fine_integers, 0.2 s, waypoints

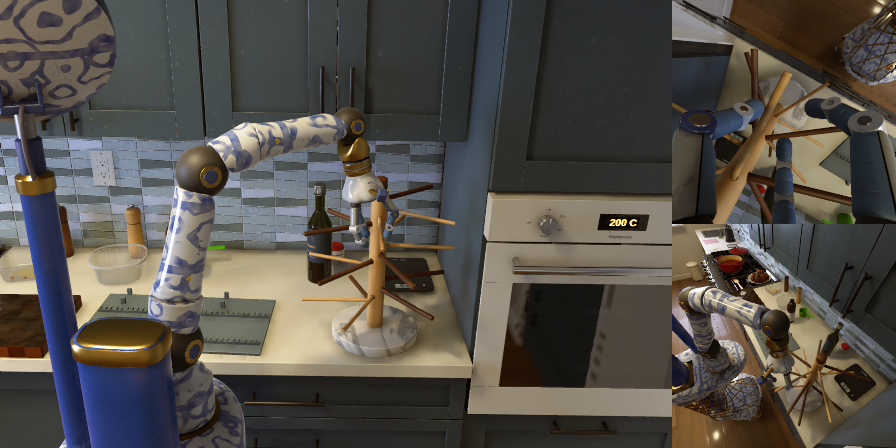R 323 -376 344, 0 -23 -97, 1 97 -23, 46, tips 0 -31 147, 27 16 147, -27 15 147. Base. Camera -969 -372 906, 92 5 -38, 6 -100 1
32328,-37594,34388,-171,-31181,3639,4618,0,-3110,14666,2713,1587,14676,-2657,1545,14663,0,0,0

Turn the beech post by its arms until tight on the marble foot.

34867,-30414,33388,-7959,-30241,1294,4513,0,-3055,14696,2746,1608,14688,-2619,1513,14652,0,-8,-4
